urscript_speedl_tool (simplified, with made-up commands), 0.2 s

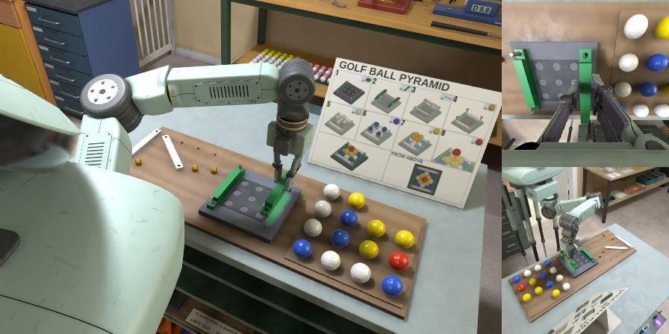R 100 591 675, 0 100 0, 89 0 -46, 18. Base. Camera 703, 3 64 77, 100 -4 0

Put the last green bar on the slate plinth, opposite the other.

speedl(in_tool([-0.009, 0.007, 0.028, 0.00, 0.00, 0.00]), a=5)
rq_move(254)
set_base([0.000, 0.000, 0.00])
